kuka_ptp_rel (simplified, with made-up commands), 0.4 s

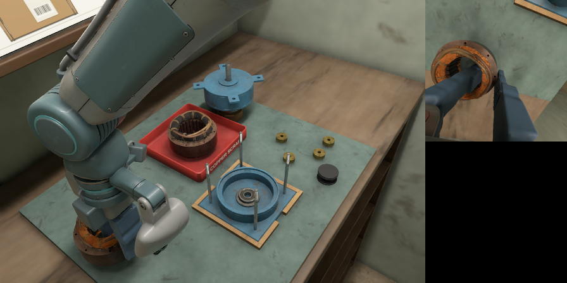R joints 6 45 89 0 47 -75, 642 -68 72, -1 1 -100, -93 37 1, 25. Torso joints 248. Camera 412 180 545, 25 -71 -66, -96 -28 -6

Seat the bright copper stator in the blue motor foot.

PTP_REL {A1 -0.02, A2 -0.42, A3 -0.16, A4 0.00, A5 0.61, A6 0.02}
GRIP(0.2)
